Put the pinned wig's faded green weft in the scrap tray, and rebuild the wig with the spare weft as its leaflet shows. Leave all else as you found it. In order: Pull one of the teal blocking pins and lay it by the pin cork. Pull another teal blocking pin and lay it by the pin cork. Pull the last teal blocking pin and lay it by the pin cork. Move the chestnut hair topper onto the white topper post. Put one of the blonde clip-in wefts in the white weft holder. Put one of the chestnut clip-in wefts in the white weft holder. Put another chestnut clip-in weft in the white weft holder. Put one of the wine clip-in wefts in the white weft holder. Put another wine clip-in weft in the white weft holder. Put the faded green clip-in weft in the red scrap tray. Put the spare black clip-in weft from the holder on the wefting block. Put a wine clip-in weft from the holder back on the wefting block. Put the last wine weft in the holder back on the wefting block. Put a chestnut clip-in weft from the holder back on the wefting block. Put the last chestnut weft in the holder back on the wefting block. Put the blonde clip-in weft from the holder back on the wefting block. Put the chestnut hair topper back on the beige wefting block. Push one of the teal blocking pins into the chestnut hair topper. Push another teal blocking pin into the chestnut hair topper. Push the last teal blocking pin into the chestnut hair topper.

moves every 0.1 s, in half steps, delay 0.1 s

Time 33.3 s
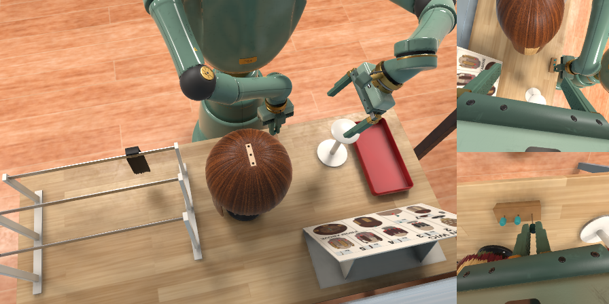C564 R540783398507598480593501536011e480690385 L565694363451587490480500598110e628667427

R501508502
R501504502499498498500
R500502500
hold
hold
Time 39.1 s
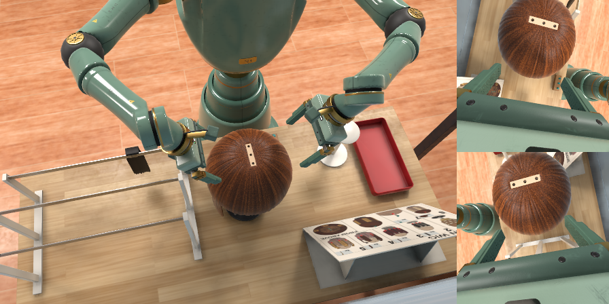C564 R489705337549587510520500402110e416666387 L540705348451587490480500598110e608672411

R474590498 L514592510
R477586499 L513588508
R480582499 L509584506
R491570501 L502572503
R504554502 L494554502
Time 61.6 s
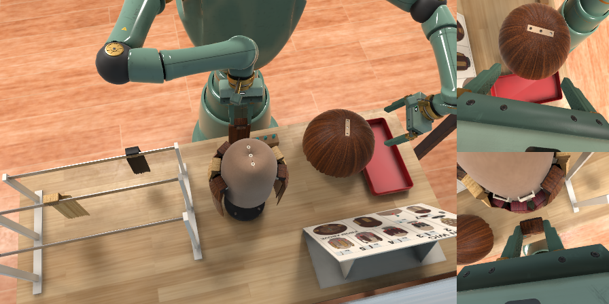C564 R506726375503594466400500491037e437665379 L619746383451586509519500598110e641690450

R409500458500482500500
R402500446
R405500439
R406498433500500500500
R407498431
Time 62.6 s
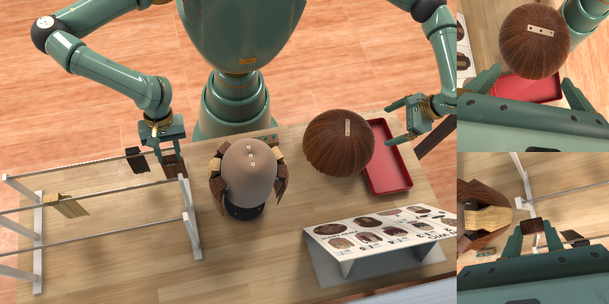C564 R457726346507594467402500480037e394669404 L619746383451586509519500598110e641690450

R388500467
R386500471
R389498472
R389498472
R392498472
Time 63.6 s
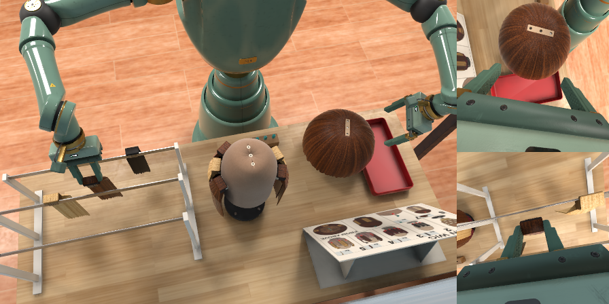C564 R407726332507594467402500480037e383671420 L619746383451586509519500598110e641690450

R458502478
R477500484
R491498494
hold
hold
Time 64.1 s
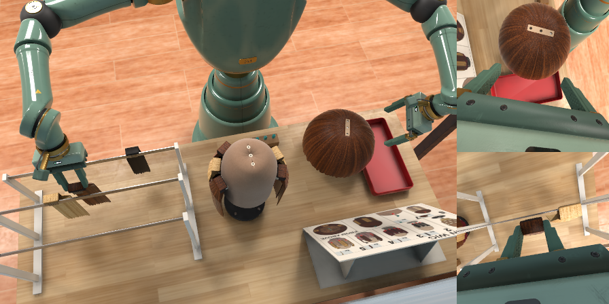C564 R400726328507594467402500481037e384671418 L619746383451586509519500598110e641690450

hold
R503502493
R504506488
R503510491
R502512496
R501508497
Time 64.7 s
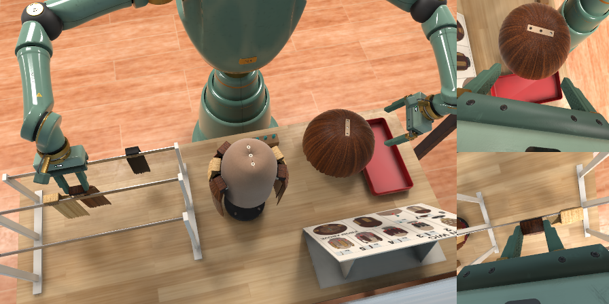C564 R400727327507594467402500480037e385671416 L619746383451586509519500598110e641690450

R501506494
R501510494
R501514497
hold
hold
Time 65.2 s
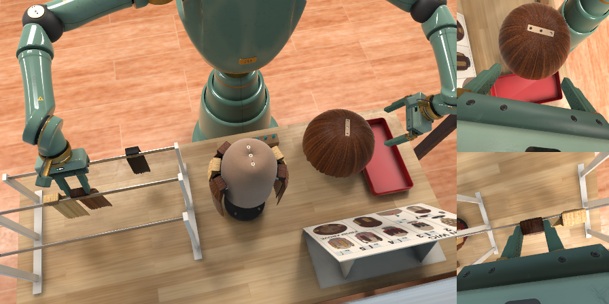C564 R400730326507594467402500480037e385672415 L619746383451586509519500598110e641690450

hold
R500508500
R500516500
hold
R500504500500500500514
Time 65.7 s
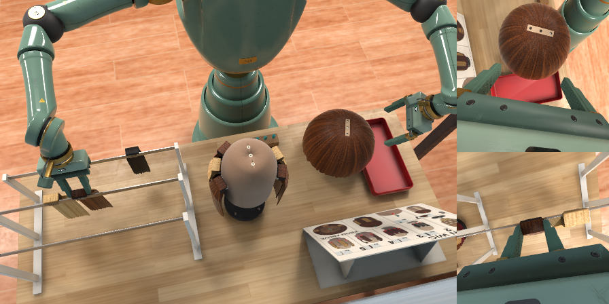C564 R400732326506594466402500481037e385672415 L619746383451586509519500598110e641690450

R500502500500498500511
hold
R501502502500500500500
R499496503
R498474511
R504450519
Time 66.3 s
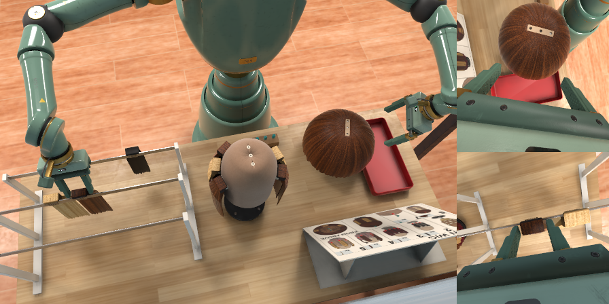C564 R400732326507594466402500480048e385672416 L619746383451586509519500598110e641690450

R537454530500492500500
R577474535500484500500
R598488537500480500500
R602490537500480500500
R602488539501480497500
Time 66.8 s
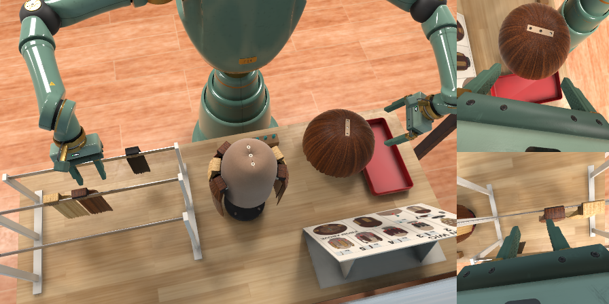C564 R413724333509594467404499471048e383671419 L619746383451586509519500598110e641690450

R602490539501480497500e505490489
R602490539501480497500
R604488538500480500500
R604490538500480500500
R602490537499480498500
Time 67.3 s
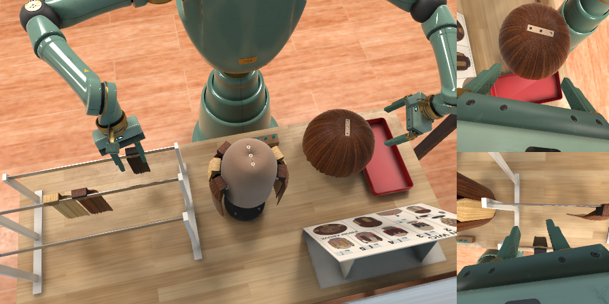C564 R439721343515594468411500455048e385669416 L619746383451586509519500598110e641690450

R601490538501480497500
R599488539501480497500e532486459
R601488538499478498500e537484455
R602488539499478498500e547484451
R605490540500480500500
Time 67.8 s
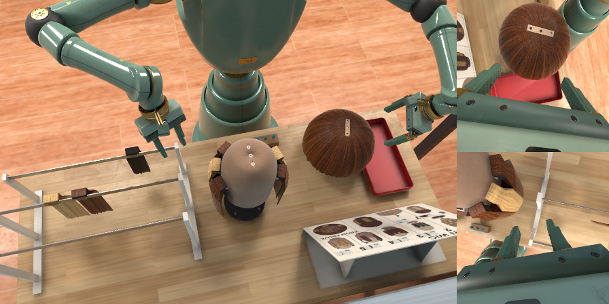C564 R466718352521593471420500440048e392666406 L619746383451586509519500598110e641690450

R605492540501480497500
R593506533501482497500
R576516519499486498500
R549530505500492500500
R525536498
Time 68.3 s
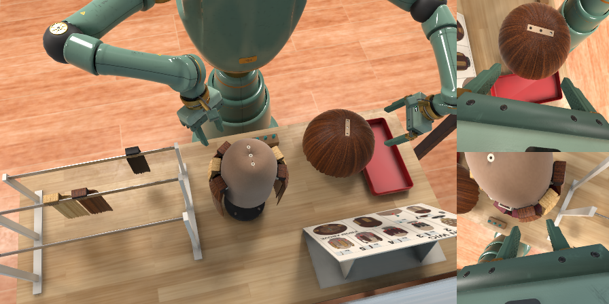C564 R491719360526593475431499428048e406665393 L619746383451586509519500598110e641689450

R507524495
hold
R500500500
hold
R500502500
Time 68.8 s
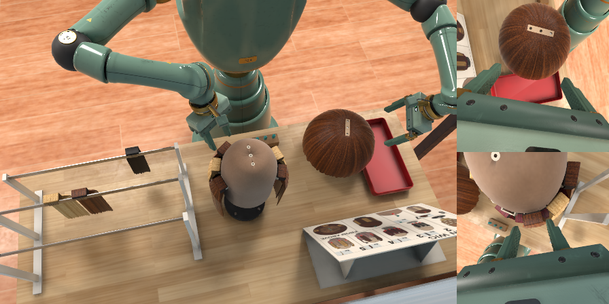C564 R494724359526593475432500427048e410667391 L619746383451586509519500598110e641689450

R504518495
R508534490
R510534490
R508522494
R503510498
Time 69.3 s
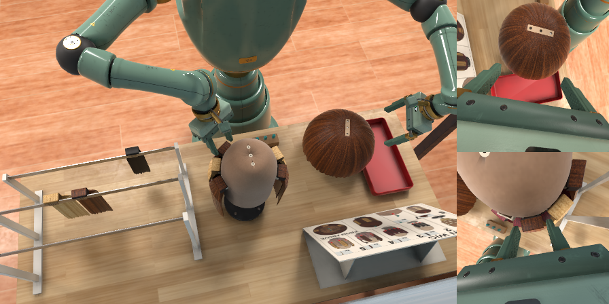C564 R495729358526593475432500427048e411670389 L619746383451586509519500598110e641689450

hold
hold
R500500500499500498460
R500500500499500498460
R498498501500500500460
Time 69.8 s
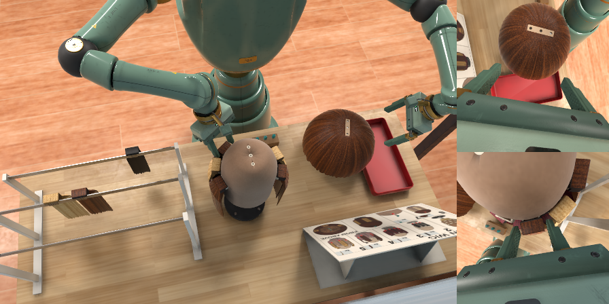C564 R496731357527593475432500427046e412671389 L619746383451586509519500598110e641689450

R499498503500500500490
R501496502500500500490
R498480501501500502490
R493464505503498505500
R474470525e482476512
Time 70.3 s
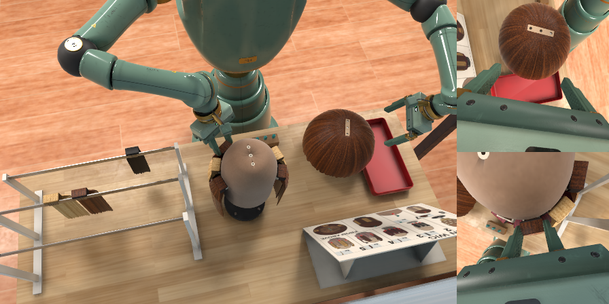C564 R496728357526593476432500427037e412670389 L619746383451586509519500598110e641690450

R446488542501502502500e448488533
R418498518500512500500e435498547
R400500478502522499500
R397502452503528501500
R398502446501530502500
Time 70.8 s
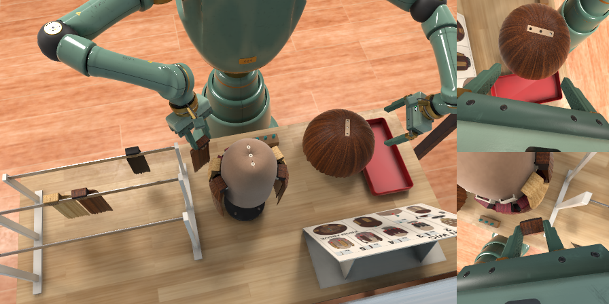C564 R478726359523594475425501434037e400668398 L619746383451586509519500598110e641690450

R399500441499530503500
R400500442498530501500
R396500450498530501500
R391498458498530501500
R388498463498530501500
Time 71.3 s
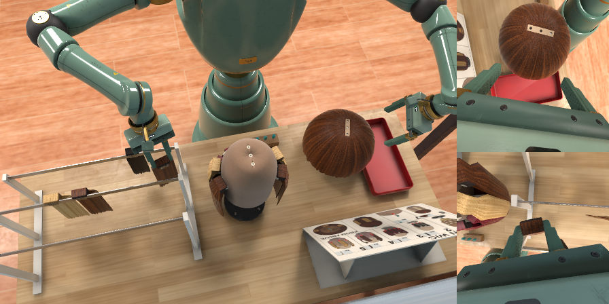C564 R451726345515594470410500456037e390670408 L619746383451586509519500598110e641690450

R391500468500528500500
R407500474500524500500
R429500478499518503500
R440498480499514503500
R444498478498512501500
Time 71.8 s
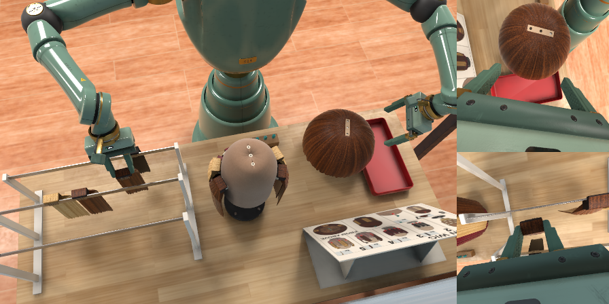C564 R428726337508594467403500475037e385671416 L619746383451586509519500598110e641690450

R448500477e498494501
R457502476500504500500
R475498485
R492500496
hold
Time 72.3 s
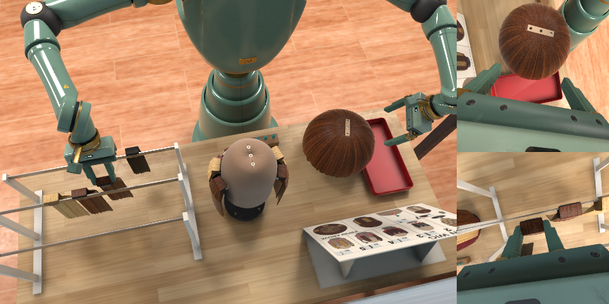C564 R417726332507594467402500480037e384670417 L619746383451586509519500598110e641690450

hold
R500498500
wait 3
R503502493
R504506485
R504510488
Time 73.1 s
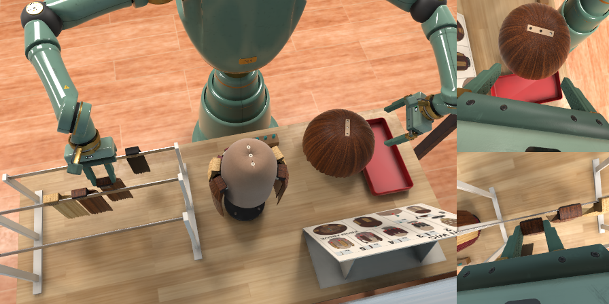C564 R417727331507594467402500480037e385670416 L619746383451586509519500598110e641690450

R501510494
R501506497
R501504494
R501508494
R501510497
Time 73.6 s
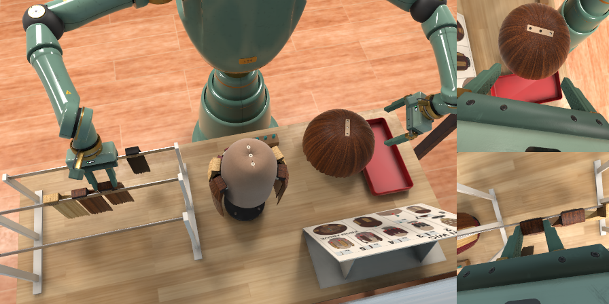C564 R418729329507594467402500480037e386671414 L619746383451586509519500598110e641690450

hold
hold
hold
R501508502
R499516503
R499514503
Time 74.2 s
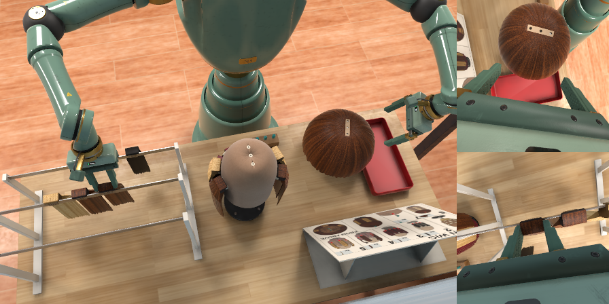C564 R418730329506594467402500480037e386671414 L619746383451586509519500598110e641690450

R498504501500500500514
R499500503500500500511
R501500502
hold
R498494501
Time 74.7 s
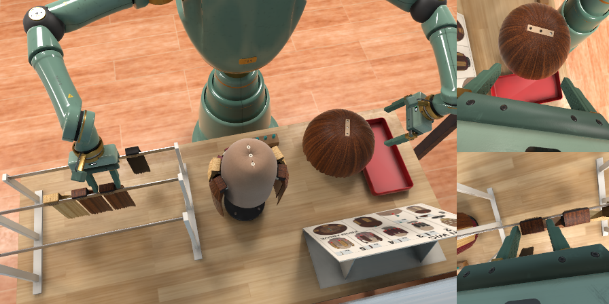C564 R418732330507594467402500480048e386672414 L619746383451586509519500598110e641690450

R497472509
R502450521
R535458534498504501500
R574478544497508499500
R596490548496508501500
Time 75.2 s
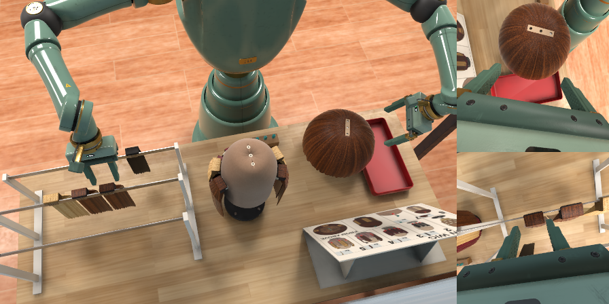C564 R420725333506594466402500481048e384670417 L619746383451586509519500598110e641690450

R598494547497508499500
R599494549497508499500
R597494550497510499500e524488464
R597492550496510501500e531484457
R596492548496508501500
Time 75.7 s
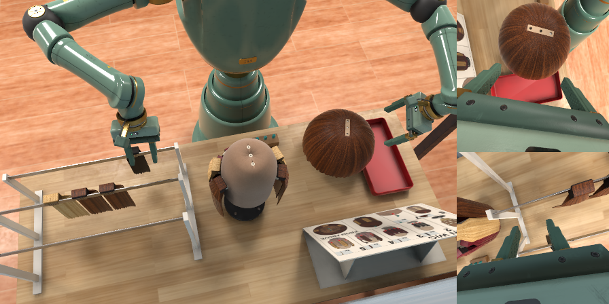C564 R445723346503593462401499489048e388669412 L619746383451586509519500598110e641690450

R596492548496508498500
R596492548496508498500
R597494550497508499500
R599494549497508499500
R599494549497508499500
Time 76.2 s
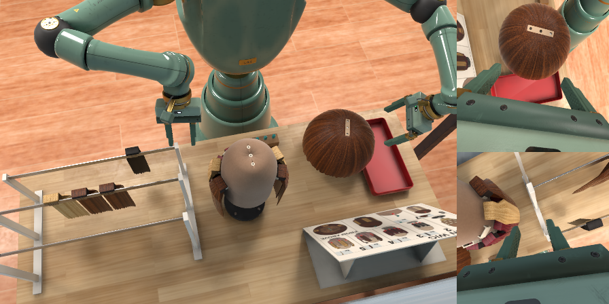C564 R471721358500591458400499497048e400666397 L619746383451587509519500598110e641691450

R598492547497508499500
R595498544496508501500
R599506539494508499500
R602520529496508498500
R597532518497508499500e620504474
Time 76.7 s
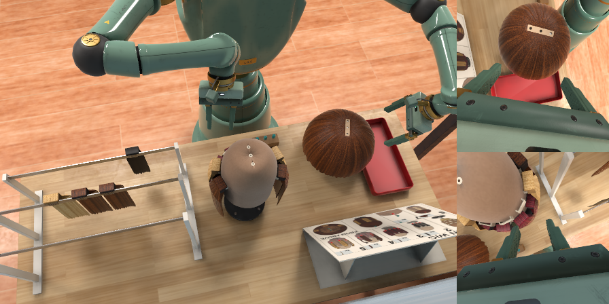C564 R496721369497589455400499505048e428663382 L619746383451587509519500598110e641691450

R585546507497508499500e608506484
R570552496496506498500e585508493
R537552487e547514497
R511542480499500498500e516514499
R497526485
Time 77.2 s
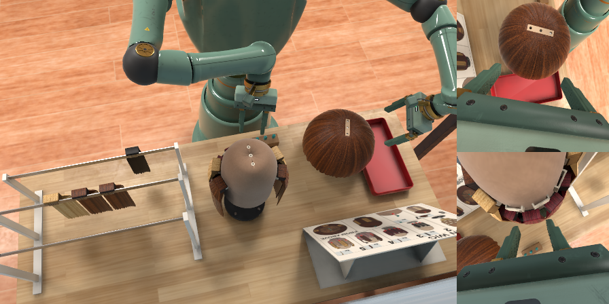C564 R516732370494588453401499512048e452665378 L619746383451586509518500598110e641690450

hold
hold
hold
hold
R499518491
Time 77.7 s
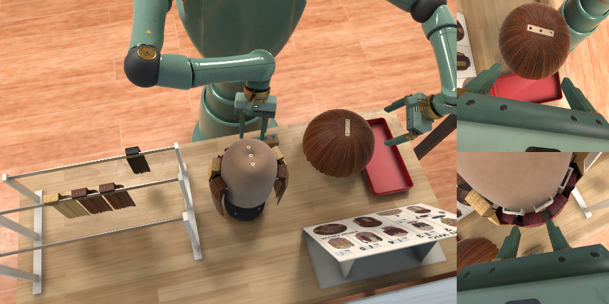C564 R516735368495588453401500511048e452666378 L619746383451586509519500598110e641690450

R496534483e500512500
R496534483e503506501
R498520489e503500501
R499510496e504500499
Re500500500
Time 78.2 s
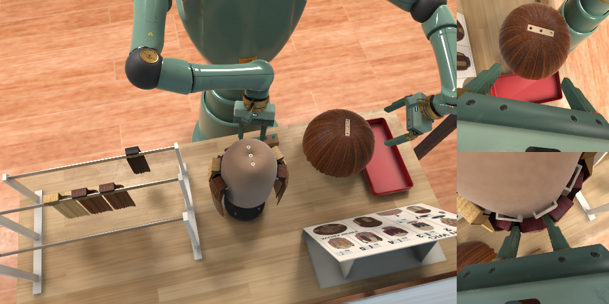C564 R516742365494588453401500511048e452668378 L619746383451586509519500598110e641690450

hold
R498498501
hold
R500500500500500500460
R500500500500500500460
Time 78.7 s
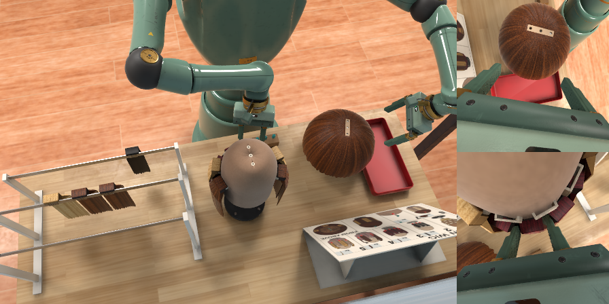C564 R515742365495588453401500511048e452668378 L619746383451586509519500598110e641690450

R499498503500500500460
R498498501500500500490
R498496501500500500490
R501480502503500501490
R500466507504500499500
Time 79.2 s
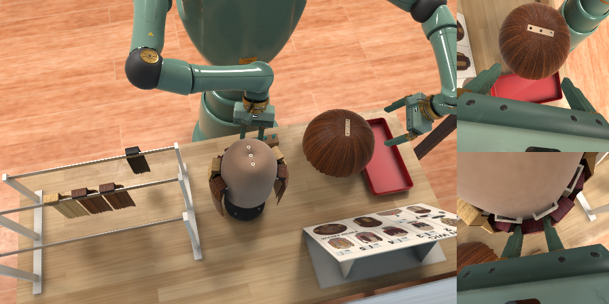C564 R515742365495588453401500511037e452668378 L619746383451586509519500598110e641690450

R503470537504500499500
R503486565503498501500
R482494556500486500500
R456492525500472500500
R434488506502464499500
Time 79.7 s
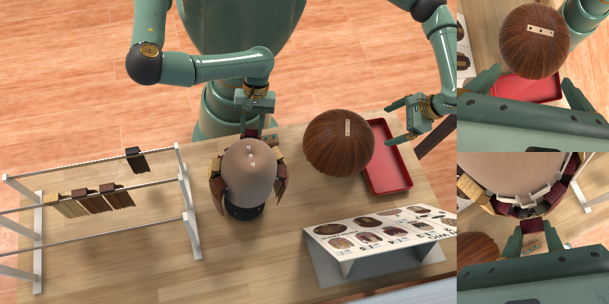C564 R515737374497589454400500507037e452664378 L619746383450586509519500598110e641690450

R428488501500464500500
R429488492500474500500
R432486479501484502500
R425484461501492502500
R415482449
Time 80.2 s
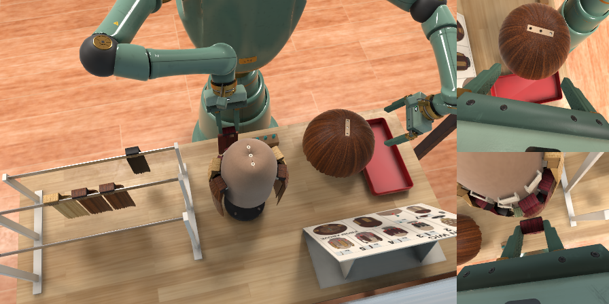C564 R498734373508589455402500481037e426661383 L619746383451586509519500598110e641690450

R409482441e403492554
R411480437e415492556
R413480436
R413480436
R409484438
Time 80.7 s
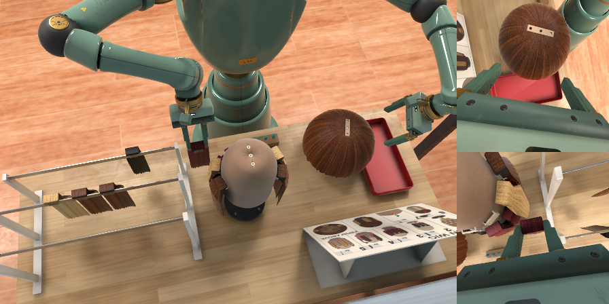C564 R475729358509589456402500480037e402660397 L619746383451586509519500598110e641690450

R409484441
R406488448
R406492455
R404498454e467512540
R409500451e477508530
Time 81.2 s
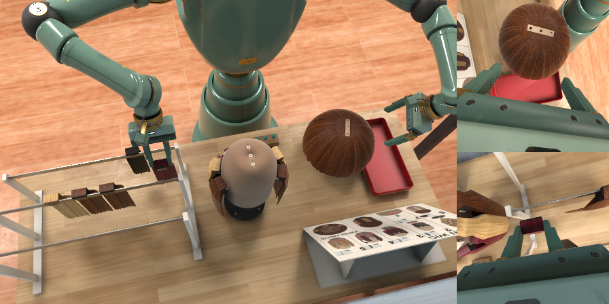C564 R451726343509589456402500480037e389664410 L619746383451586509519500598110e641690450

R430500454e489504512
R458500463
R480500477
hold
hold
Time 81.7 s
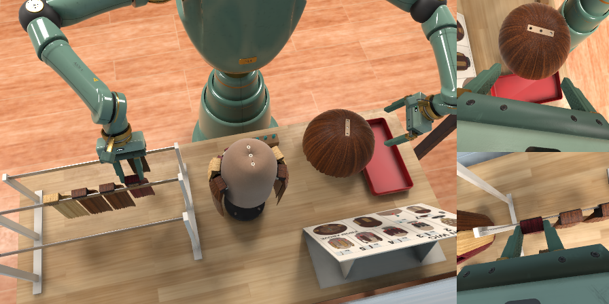C564 R435726333509589456402500480037e387665414 L619746383451586509519500598110e641690450

hold
hold
R501502502
R501504504
R501508504
R499510503
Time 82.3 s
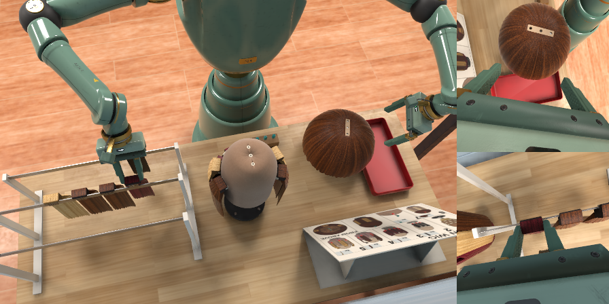C564 R435727333509589456402500480037e387666414 L619746383451586509519500598110e641690450

R501508497
R500504493
R501508494
R501508497
R502506499
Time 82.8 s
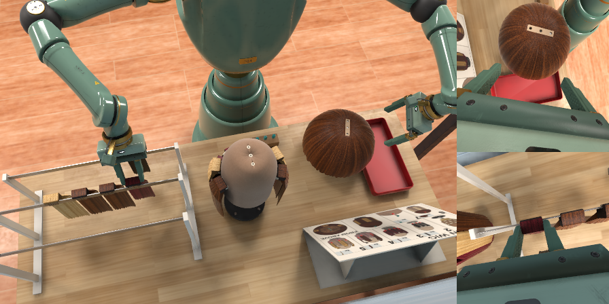C564 R435729333509589456402500480037e387666413 L619746383451586509519500598110e641690450

hold
hold
hold
R500508500
R498516501
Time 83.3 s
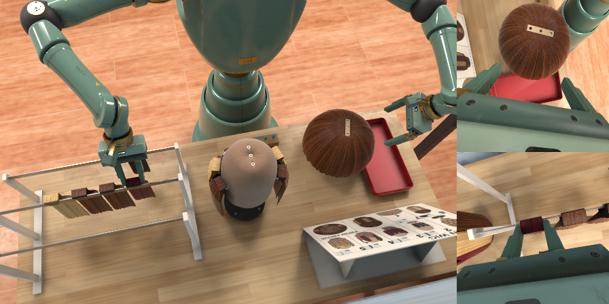C564 R436730333509589456402500480037e387666413 L619746383451586509519500598110e641690450

hold
R499504503500500500515
R501502502500500500511
hold
R500498500
